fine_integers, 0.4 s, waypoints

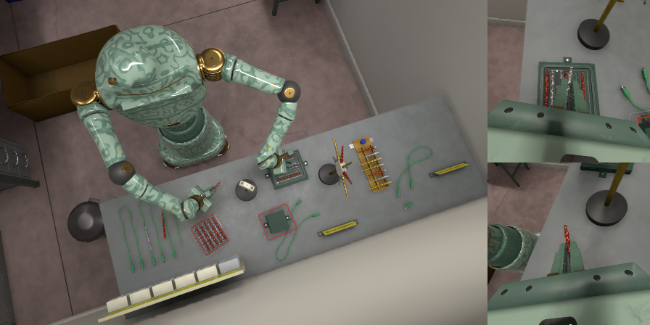R 499 89 78, -34 57 -75, 86 51 0, 7. L 487 474 81, 13 63 -77, 98 -19 1, 9. Base. Camera 674 178 1463, -18 6 -98, 29 96 1
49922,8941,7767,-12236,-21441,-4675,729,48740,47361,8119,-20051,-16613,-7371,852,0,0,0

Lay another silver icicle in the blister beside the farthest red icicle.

49924,8926,7763,-12229,-21433,-4676,524,52428,47268,7710,-17976,-18067,-6881,652,-3,1,-1
